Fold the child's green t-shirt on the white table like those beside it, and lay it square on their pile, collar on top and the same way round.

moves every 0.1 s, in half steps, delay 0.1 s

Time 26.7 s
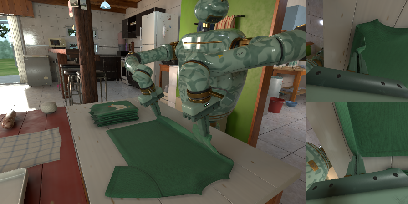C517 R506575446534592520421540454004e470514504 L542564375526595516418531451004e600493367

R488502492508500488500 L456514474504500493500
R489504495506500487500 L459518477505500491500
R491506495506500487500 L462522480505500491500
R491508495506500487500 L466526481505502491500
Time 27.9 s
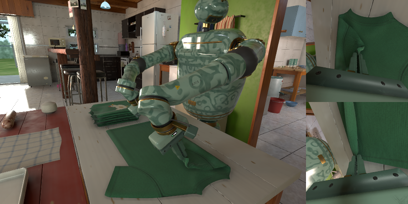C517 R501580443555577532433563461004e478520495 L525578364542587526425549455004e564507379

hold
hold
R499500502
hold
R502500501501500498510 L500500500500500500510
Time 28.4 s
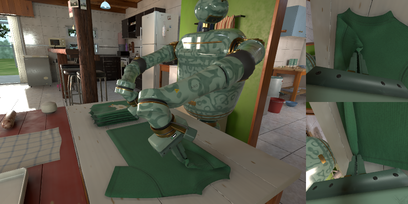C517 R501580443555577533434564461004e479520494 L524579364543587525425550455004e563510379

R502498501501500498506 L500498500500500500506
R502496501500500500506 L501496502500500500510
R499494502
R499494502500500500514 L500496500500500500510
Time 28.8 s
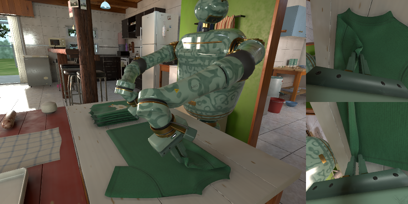C517 R501580443556576533434565461010e479521494 L524579364543587525426550455011e563509379

R500494500 L500496500
R500494500500500500507 L500496500500500500506
R502494501 L502494501
hold
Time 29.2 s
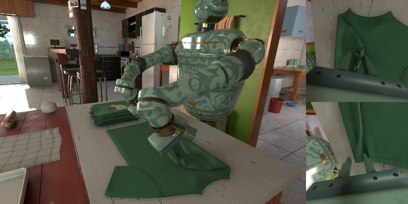C517 R501579443556576533434565461035e479520494 L524579364543587526426550455035e563509379

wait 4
R502498501
hold
hold
R501498502
hold
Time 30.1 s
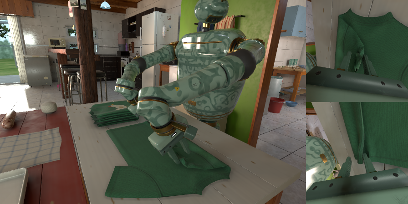C517 R501578443556576533434565462035e479520494 L525578364543587526426550455035e564509379

hold
R495500496497500503500 L496498499499500502500
R490500493496500505500 L493498496497500503500
R482498490495498509500 L487498494496498507500
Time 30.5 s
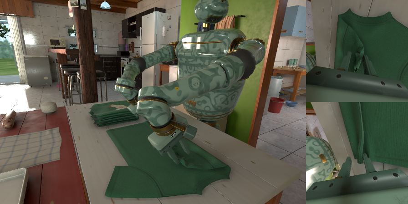C517 R501578442555578532433563461035e478520495 L524578363542587525425549455035e563509379

R476498489493496510500 L481498492495496509500
R469500484492496514500 L477500487492496512500
R462500480489496515500 L471500487490496514500
R461498478488496517500 L471498487490496514500
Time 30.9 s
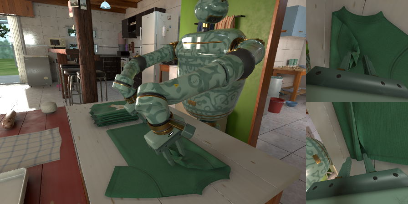C517 R496578439548583529430556457035e479518493 L520578361536591522423542452035e563509379

R461496478488496517497 L469498486490496514500
R462496480488496517500 L469498486490494514500
R460494480488496517500 L469496486491494516500
R460492482488496517500 L468492488491496516500
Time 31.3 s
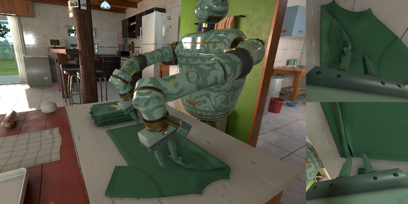C517 R486578434535591522425541449032e480516492 L512578358524596515421529445035e562508380

R462490482488496519500 L469490491490496514500
R459488483486494519500 L471486493490494514500
R459486483487494517500 L470482495489494515500
R463482485488496517500 L471480498489496515500
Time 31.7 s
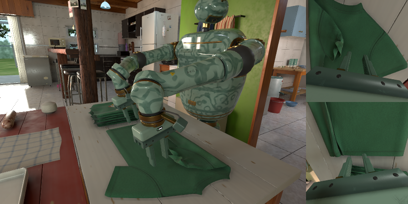C517 R477576430522597514422526443032e479513492 L505575356513599509421516441035e562506380

R462480488488496517500 L473478498492496514500
R461478492488496517500 L477474501492496514500
R462474493488496517500 L478472504492496514500
R466470494488496517500 L479472506493496508500e501476498
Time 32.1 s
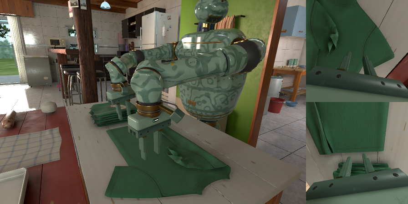C517 R468571427509599506422511439032e477510494 L499570355502600502422503438035e565503378

R467470498489496515500 L482472505
R473474500493498508500 L484474506
R479476502 L488478507
R485482500 L492484506
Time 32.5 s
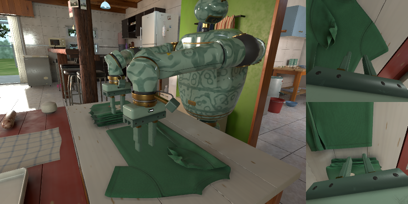C517 R461565426500600500423500437032e473507498 L495565356500600500423500436035e564499378

R489488501 L497488503
R496492501
L499496502
hold
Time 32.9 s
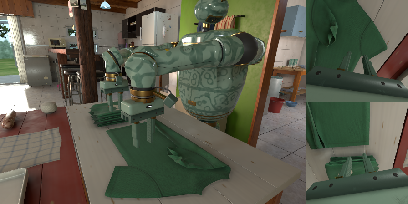C517 R459563426500600500423500437032e473505497 L495563357500600500423500436035e563498379

hold
R515502507499502502493 L513500504500504500500
R532502512499506502487 L531502509500508500500
R553504518500508500500 L552504514500508500500
R571506521500508500494 L570504519500508500500
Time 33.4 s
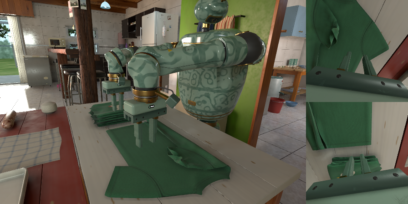C517 R463563427499600500421499438019e472505499 L497563358500600500421500439035e566498377

R585510530500508500500 L582508525500508500500
R595510533501508498495 L592510528500508500500
R595512533501508498500 L592512526502508501500e591492475
R589514531501508498493 L585514524502508501500
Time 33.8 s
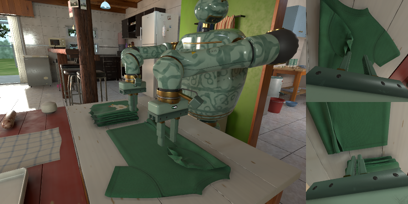C517 R478565432499600499418499443006e468505505 L512565362500600499418500443035e585496369

R575518527502508499500 L571516521501508498500
R560520522502508499500 L555518519501508498500
R545524518 L538526513
R531528514 L527532508
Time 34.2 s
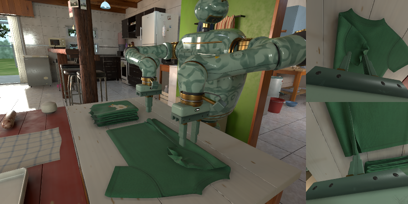C517 R497570440499600500414499449000e468505505 L530569368499600500414499449035e600496367

R523536513 L521540506
R520538510 L517542507
R517534507 L513536506
R509526505 L508528502
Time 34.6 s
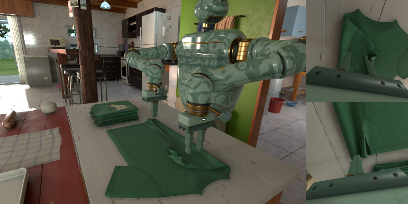C517 R502577442500600500414500449000e469509504 L535578370500600500414500449035e603500367

R501516502 L497516497
R494508498 L485508493
R489506495 L476502491
R486504492 L471500487
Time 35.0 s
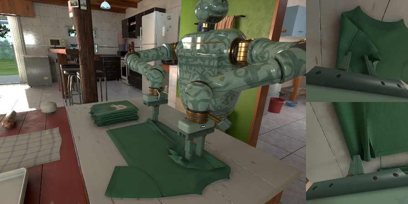C517 R503581443500600500414500449000e469512504 L534582369500600500414500449035e602502367

R486502492 L471500485
R486500492 L472500488
R486500492 L474498488
R486500492 L474498488
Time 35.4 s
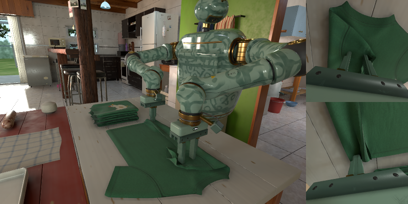C517 R500582440500600500414500449000e470513504 L528582366500600500414500449035e596503367

R484500491 L474500488
R483500493 L474500488
R484498491 L474498488
R482498490 L474498488
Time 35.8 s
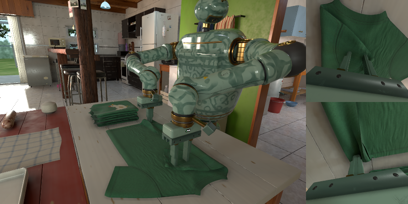C517 R496582438500600500414500449000e470514504 L522582363500600500414500449035e590504368

R482500490 L474500488
R482500490 L474500488
R480500490 L474498490500500500500
R478500489 L476498491
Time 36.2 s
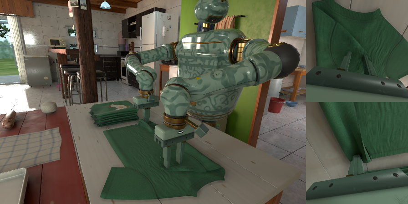C517 R492582436500600500414500449000e471514503 L516582360500600500414500449035e584505370

R479500487 L476500491e470498510
R479500487 L476500491
R477498487 L476498491
R475498486500500500510 L477498493
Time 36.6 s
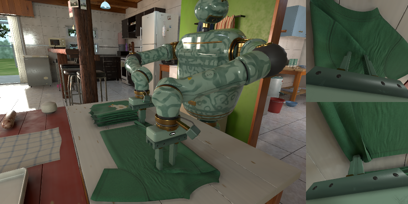C517 R487582433500600500414500449000e471514502 L511582358500600500414500449035e578505372

R469492486500498500508 L477492493500498500500
R462484487498494501512 L475486494500494500500
R454470486498492501500 L471476498499492502500
R448460486500492500511 L470468501499492502500
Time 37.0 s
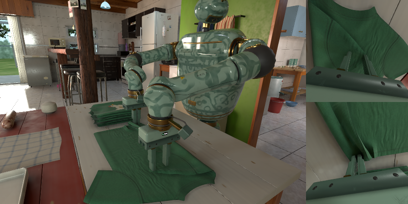C517 R480581430500600500415500447007e472514501 L505581356500600500415501447035e572506374

R445452488500492500500 L470462503500492500500
R445450488500492500506 L472460502500492500500
R448452491499492502500 L476462503500492500500
R457456491499492502507 L480466504500492500500
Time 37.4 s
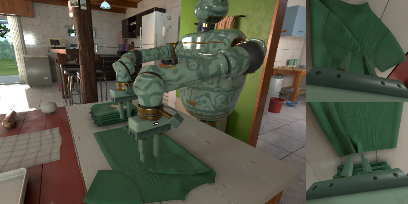C517 R468571427500600500419500442024e473509498 L499573356500600500418500442035e566503377

R468468495500492500500 L484472504500492500500
R478478496500492500500 L489480503498492499500
R490488499
L499498502500498500500
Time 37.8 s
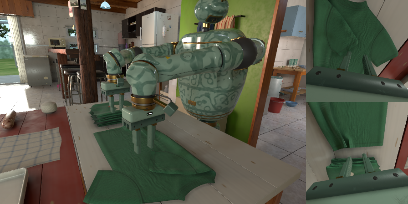C517 R461564425500600500422500437031e475506496 L495568357500600500422500438035e563501379

hold
hold
R506502502499502502495 L510500503500504500500
R513502504500506500490 L522500504500506500500
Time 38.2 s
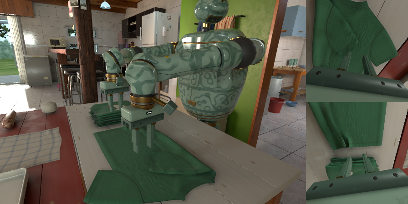C517 R460563425500600500423500436031e475506496 L495567357500600500423500437035e562501379

R525504508500508500500 L538502505500506500500
R533506508500508500494 L550504509500506500500
R541510510500506500500 L561506512500506500500e566486468
R545512511500506500495 L569508513500508500500e572486469
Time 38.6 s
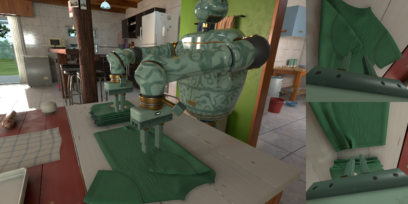C517 R464564426499600500420500440015e473506498 L501568358500600500420500440035e571500374

R547514512500508500500 L573510514500508500500
R547514512500506500497 L573512514500506500500
R543516511501506498500 L567514512500506500500
R539516510501508498495 L560514510501506498500
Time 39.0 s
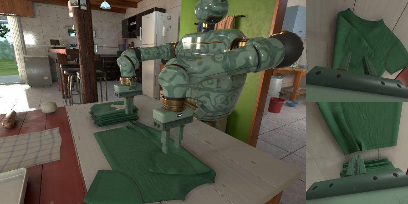C517 R475568429499600500417499444005e471507501 L517571362500600499417499445035e587498369

R531518509500508500500 L546514508502506499500
R521518506500506500500 L532514505502506501500
R513522504 L520518504500504500500
R507528504 L511522503
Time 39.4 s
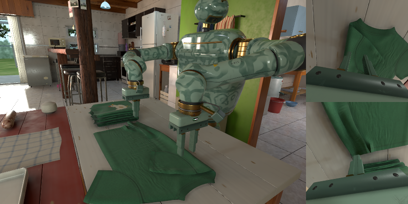C517 R481572431499600500414499449000e471509501 L528574363499600500414500449035e597500367

R505532504 L508524500
R503532503 L506524500
R503528503 L506520502
R502520501 L504512501
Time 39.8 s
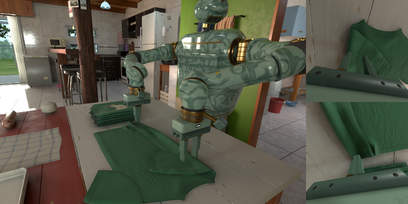C517 R483579431500600500414500449000e471513501 L530580364500600500414500449035e598502367

R502510501 L502504501
hold
hold
L500500500
hold
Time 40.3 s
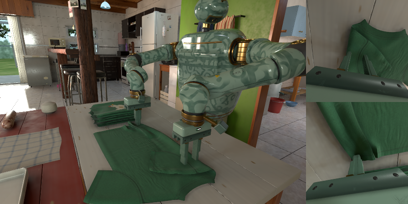C517 R483582431500600500414500449000e472515501 L530581364500600500414500449035e598503367

R500502500 L499506502
R501506502 L501512502
R501506502
hold
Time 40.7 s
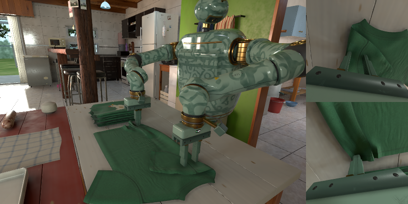C517 R483583431500600500414500449000e472516501 L530583364500600500414500449035e598504367

hold
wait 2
R504502501 L502502501
R510502503 L502502501501500498500
R517502507
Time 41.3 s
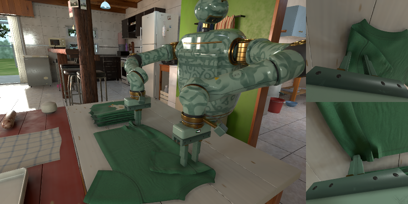C517 R483583431500600500414500449000e472516502 L530583364500600500414500449035e598504367

R519502512e496496507
R519502512e495494509 L502502501
R519502514e496498507
R521502515501500498500e493498508
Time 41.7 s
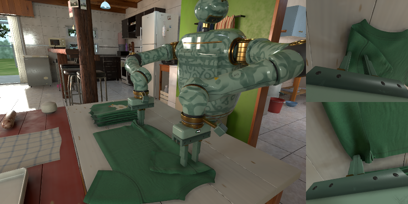C517 R487583434499600500414499449000e471515503 L530583364500600500414500449035e598504367

R521500513
R521500513
R521502513
R521502515
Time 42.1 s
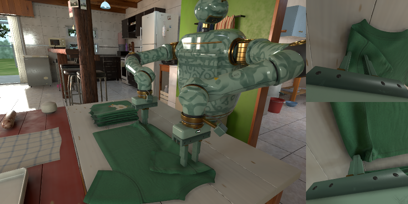C517 R491583437500600500414500449000e470514504 L530583364500600500414500449035e598504367

R519500514
R516500509
R511502505
R505502504
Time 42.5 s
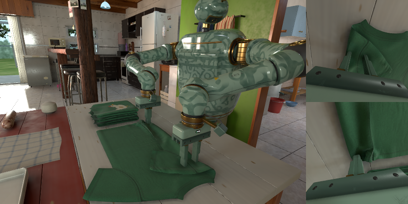C517 R495583439500600500414500449000e469514505 L530583364500600500414500449035e598504367

hold
hold
R505500504 L504502501
R509502505 L510502503
R511502505 L515502507
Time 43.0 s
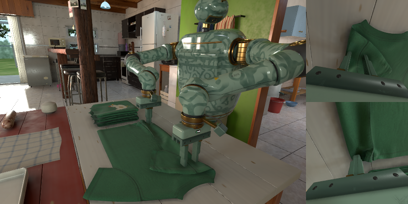C517 R495583439500600500414500449000e469514505 L530583364500600500414500449035e598504367

R516502509 L519502508
R520502510 L524502509
R524500511 L528502512e523492499
R528502512500500500500 L529502513
